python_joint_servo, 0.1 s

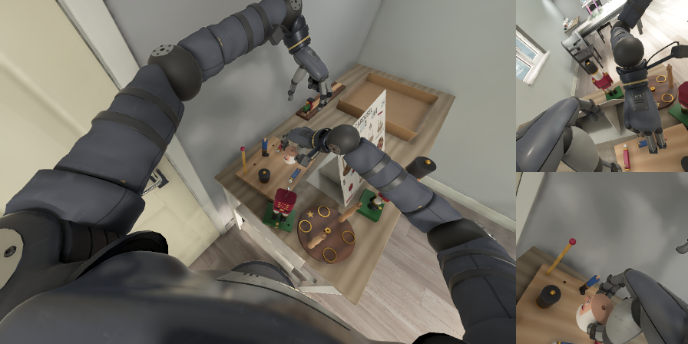R joints 53 26 -62 103 47 -59 11, 542 26 221, 16 11 -98, 57 80 18, 41, tips 15 18 124, 24 73 125, 7 74 125, -10 42 56, -22 42 51. L joints 95 11 -83 45 122 -86 -64, 619 22 377, -6 2 -100, 17 98 1, 79, tips 15 0 124, 24 -94 125, 6 -94 125, -10 -41 66, -22 -39 60. Torso joints 797. Base. Head 17 56. Camera 118 21 696, 53 16 -83, 29 -96 0
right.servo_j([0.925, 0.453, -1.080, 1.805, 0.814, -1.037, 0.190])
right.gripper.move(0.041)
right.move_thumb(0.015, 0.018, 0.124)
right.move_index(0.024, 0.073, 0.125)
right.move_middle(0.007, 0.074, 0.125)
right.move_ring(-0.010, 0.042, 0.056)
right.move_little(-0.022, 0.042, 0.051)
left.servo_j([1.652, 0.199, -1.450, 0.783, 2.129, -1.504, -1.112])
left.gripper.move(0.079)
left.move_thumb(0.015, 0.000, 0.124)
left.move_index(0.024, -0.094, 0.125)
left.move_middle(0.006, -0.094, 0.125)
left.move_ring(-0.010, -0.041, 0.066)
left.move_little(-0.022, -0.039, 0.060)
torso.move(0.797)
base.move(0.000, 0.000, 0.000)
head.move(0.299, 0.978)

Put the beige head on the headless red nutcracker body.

right.servo_j([0.985, 0.513, -1.085, 1.892, 1.003, -1.054, 0.072])
right.gripper.move(0.026)
right.move_thumb(0.018, 0.049, 0.115)
right.move_index(0.022, 0.058, 0.121)
right.move_middle(0.006, 0.057, 0.120)
right.move_ring(-0.010, 0.042, 0.057)
right.move_little(-0.022, 0.041, 0.051)
left.servo_j([1.654, 0.198, -1.450, 0.781, 2.129, -1.506, -1.111])
left.gripper.move(0.078)
left.move_ring(-0.010, -0.041, 0.067)
left.move_little(-0.021, -0.039, 0.060)
torso.move(0.796)
